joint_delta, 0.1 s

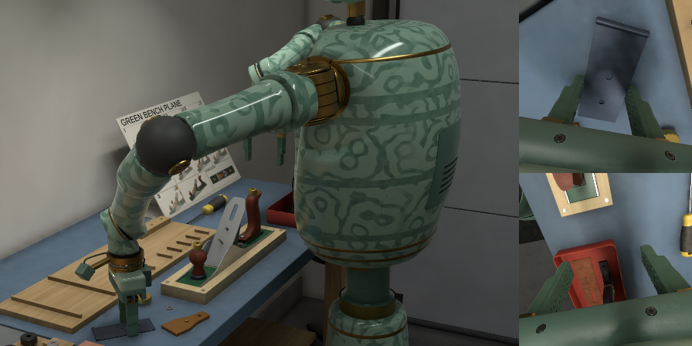R joints 102 47 -111 131 109 -88 20, 374 -177 1073, 1 1 -100, 100 1 1, 80. L joints 84 72 -125 105 86 -55 106, 374 416 892, 1 0 -100, 76 -65 1, 49. Torso joints 457. Base. Camera -453 1501 1616, 43 -85 -30, -89 -45 0

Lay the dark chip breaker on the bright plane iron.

R500502500501499500500500 L527523506531515460509490 B500500500
